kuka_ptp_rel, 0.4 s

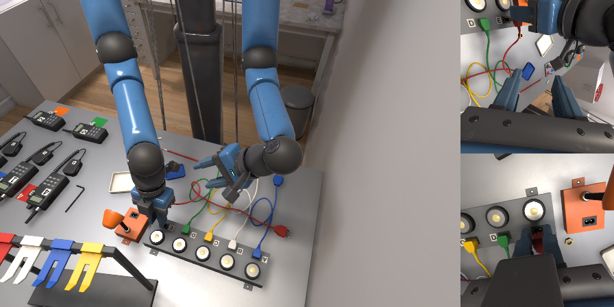R joints -28 23 58 -7 -73 42, 546 6 88, 18 -4 -98, -20 -98 0, 20. L joints 12 12 84 49 -112 153, 471 135 223, -15 -75 -64, -41 -54 73, 47. Torso joints 831. Base. Camera 828 242 760, -62 -8 -78, -13 99 0

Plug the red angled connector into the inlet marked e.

R: PTP_REL {A1 -0.28, A2 0.88, A3 -4.15, A4 -0.41, A5 3.61, A6 0.87}
R: GRIP(0.0)
